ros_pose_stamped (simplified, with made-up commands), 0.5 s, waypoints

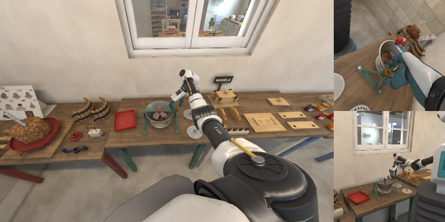R 533 -382 188, 0 0 -100, 12 99 0, 28, tips 16 25 124, 25 69 126, 6 69 126, -9 42 56, -22 42 51. Base. Head -29 47. Camera 62 -41 760, 60 -33 -73, -48 -87 0
pose: {position: {x: 0.5334, y: -0.3822, z: 0.1884}, orientation: {x: 0.059, y: 0.998, z: -0.001, w: 0.002}}
gripper: {position: 0.0282}
thumb: {thumb_x: 0.0159, thumb_y: 0.0255, thumb_z: 0.1239}
index: {index_x: 0.0248, index_y: 0.0688, index_z: 0.1258}
middle: {middle_x: 0.0061, middle_y: 0.0686, middle_z: 0.1256}
ring: {ring_x: -0.0093, ring_y: 0.0416, ring_z: 0.0561}
little: {little_x: -0.0219, little_y: 0.0418, little_z: 0.0510}
base: {forward: 0.0000, left: 0.0000, turn_left: 0.000}
head: {pan: -0.506, tilt: 0.813}

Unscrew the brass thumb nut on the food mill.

pose: {position: {x: 0.5309, y: -0.3809, z: 0.1877}, orientation: {x: 0.422, y: 0.907, z: 0.001, w: 0.000}}
gripper: {position: 0.0366}
thumb: {thumb_x: 0.0149, thumb_y: 0.0215, thumb_z: 0.1239}
index: {index_x: 0.0238, index_y: 0.0728, index_z: 0.1250}
middle: {middle_x: 0.0061, middle_y: 0.0720, middle_z: 0.1248}
ring: {ring_x: -0.0102, ring_y: 0.0406, ring_z: 0.0636}
little: {little_x: -0.0217, little_y: 0.0393, little_z: 0.0564}
